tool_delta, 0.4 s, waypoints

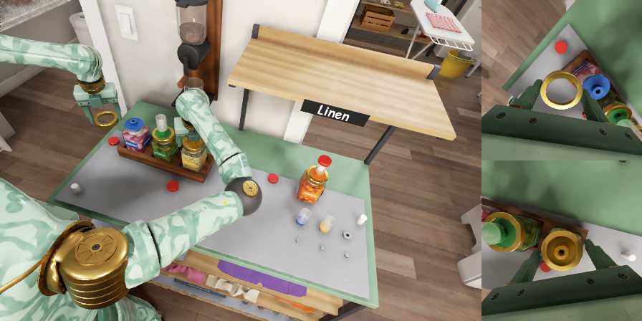R -93 648 631, -5 97 26, 98 0 20, 85. L -389 612 676, 1 100 1, 95 -1 30, 73. Base. Camera 802, 8 75 65, 99 -11 0

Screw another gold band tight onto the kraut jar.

R501500500497500513483 L500500500500500500490 B500500500
